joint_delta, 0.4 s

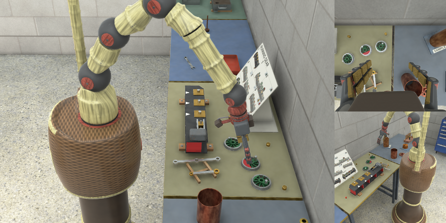R joints 28 27 13 103 17 24 -36, 600 -263 264, 25 0 -97, -10 -99 -3, 113. Torso joints 411. Base. Camera 135 -1421 1345, 11 80 -59, 99 -14 -1

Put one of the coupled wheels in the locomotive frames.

R425617454345360652441496 B500500500
